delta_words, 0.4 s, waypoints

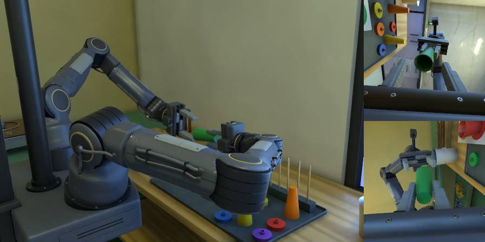R 76 364 1064, -58 10 81, 6 100 -8, 29. L 22 365 1164, 59 12 -80, 7 -99 -10, 63. Base. Camera 1380, -1 28 96, 100 4 0

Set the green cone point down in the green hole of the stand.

R left 4 up 7 away 10 tipaway 4 tipleft 3 close 3 L right 16 up 7 near 43 tipnear 5 tipright 4 B500500500
